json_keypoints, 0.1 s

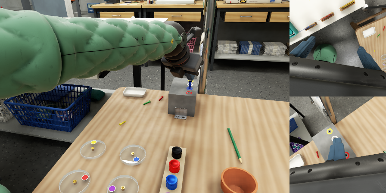R 938 -567 127, 66 18 -73, 26 -97 0, 0. L 865 -96 356, 0 0 -100, 0 -100 0, 110. Camera 444 -994 407, 51 71 -49, 81 -59 -3
{"right": {"points": [858.9, -588.3, 214.2, 935.5, -556.9, 126.7, 940.7, -576.2, 126.6]}, "left": {"points": [865.1, -96.3, 475.8, 865.1, -161.0, 355.6, 864.9, -31.0, 355.9]}}

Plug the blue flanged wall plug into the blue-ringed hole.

{"right": {"points": [859.0, -587.9, 212.8, 935.6, -556.6, 125.3, 940.8, -575.9, 125.2]}, "left": {"points": [865.2, -96.4, 475.7, 865.1, -161.1, 355.6, 865.0, -31.1, 355.8]}}
